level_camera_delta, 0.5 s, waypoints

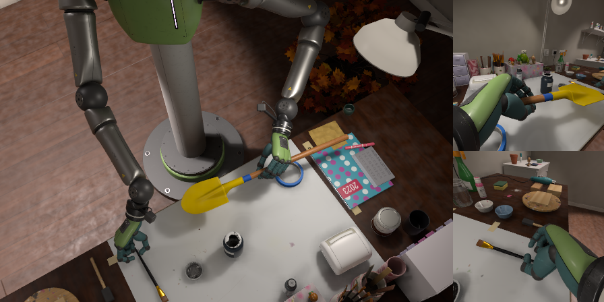R -309 1351 338, 28 85 -46, -83 -3 -55, 6, tips 17 31 106, 18 62 107, 6 43 73, -10 40 65, -22 39 59. L 72 1281 585, -56 63 -53, -33 42 85, 7, tips 15 -34 124, 21 -61 125, 4 -50 125, -12 -50 121, -27 -52 109. Camera 1387, -2 89 46, 100 3 0

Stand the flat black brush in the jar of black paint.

R501521505500500500503t500498501i499502501m500500501r500500501l500500501 L500500500500500500493t502487496i500508498m500504498r500500500l500500500
